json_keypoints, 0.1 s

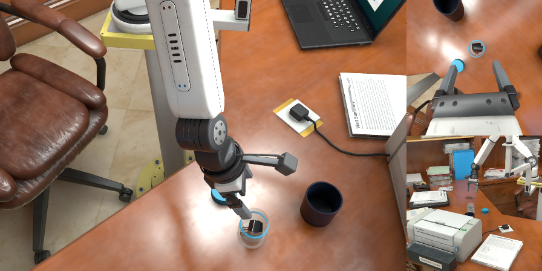R 488 250 184, -3 40 -92, 100 1 -2, 68. Camera 808 212 778, -59 -7 -80, -11 99 0
{"arm": {"points": [490.7, 202.1, 294.3, 443.7, 249.3, 185.3, 531.5, 250.6, 183.3]}}

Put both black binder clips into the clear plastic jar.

{"arm": {"points": [488.6, 200.6, 306.7, 444.1, 243.0, 194.6, 532.1, 243.1, 194.2]}}
